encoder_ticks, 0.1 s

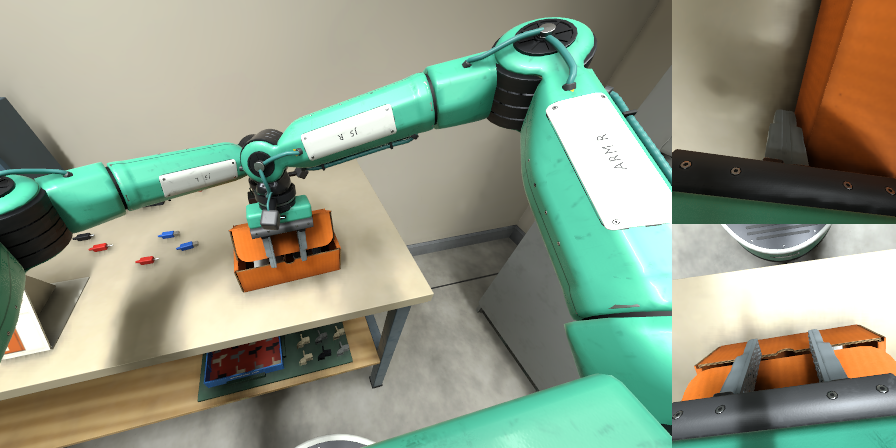R joints 112 16 -113 101 -60 74 -110, 494 -7 108, -20 -1 -98, -6 100 0, 50. L joints 92 13 -100 73 -85 82 -28, 668 20 35, -2 0 -100, -100 -5 2, 0. Torso joints 481. Base. Camera 135 -19 527, 71 -17 -69, -23 -97 0
3326,2229,758,3194,1367,2889,801,50,3093,2200,910,2881,1081,2979,1734,0,481,0,0,2048

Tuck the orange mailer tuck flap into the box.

3328,2224,749,3190,1336,2873,808,50,3089,2201,905,2888,1071,2969,1741,0,481,0,0,2048
